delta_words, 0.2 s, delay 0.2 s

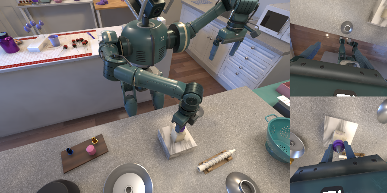R 163 539 322, 0 100 0, 72 0 70, 34. L 371 349 600, 0 100 0, -94 0 -34, 110. Base. Camera 705, 1 73 68, 100 -1 0

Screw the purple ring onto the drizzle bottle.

R down 1 near 1 cw 53 close 34 L right 0 B500500500
